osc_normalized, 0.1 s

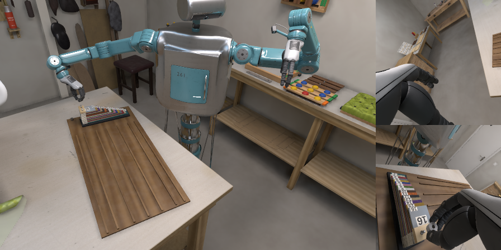R 216 -602 164, 0 0 -100, 18 98 0, 11, tips 15 32 124, 24 59 125, 7 56 124. L 315 411 510, 0 0 -100, -100 0 0, 96, tips 15 12 123, 21 -106 124, 4 -106 125. Base. Camera 1312 241 937, -79 -15 -59, -23 97 5

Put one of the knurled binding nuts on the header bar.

[0.004, 0.002, 0.001, 0.001, 0.000, 0.008, 1.00, 0.000, 0.000, 0.000, 0.000, 0.000, 0.000, 0.000, 0.000, 0.000, 0.000, 0.000, 0.000, 0.000, 0.000, 0.000, -1.00, 0.000, 0.000, 0.000, 0.000, 0.000, 0.000, 0.000, 0.000, 0.000, 0.000, 0.000, 0.000]
